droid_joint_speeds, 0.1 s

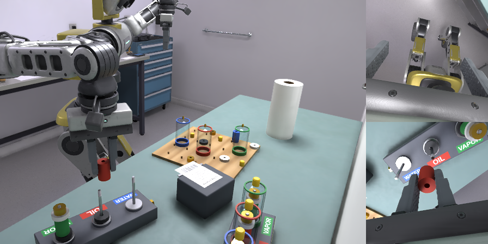R joints 80 119 -75 91 -85 97 -140, 169 -639 158, 0 1 -100, -92 -40 0, 24. L joints 125 40 -82 127 -50 97 -89, 254 115 287, 0 0 -100, 0 -100 0, 110. Torso joints 378. Base. Camera 311 -1145 476, 2 92 -39, 100 0 5

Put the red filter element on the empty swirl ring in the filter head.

[-0.02, -0.02, -0.06, -0.19, -0.01, -0.07, -0.17, 0.85, 0.00, 0.00, 0.00, 0.00, 0.00, 0.00, 0.00, 0.00, 0.000, 0.000, 0.000, 0.00]
